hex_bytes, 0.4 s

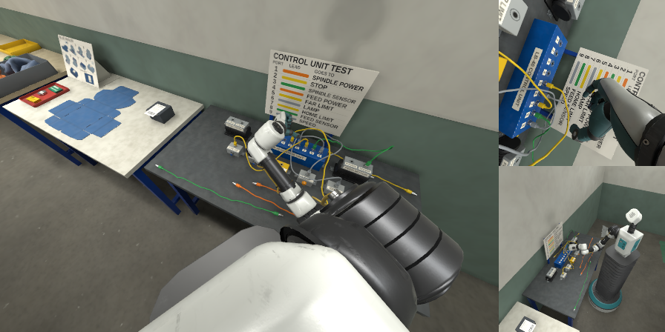R 182 486 523, 84 47 28, -37 10 92, 44, tips 15 7 119, 15 87 120, 7 43 74, -10 40 66, -21 39 60. Base. Head -33 55. Camera 730, 0 82 57, 100 0 0

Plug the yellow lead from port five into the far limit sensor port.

9C058A7307FC9A84BF8CC800800800800800800800800800800800800800800800800800800800800
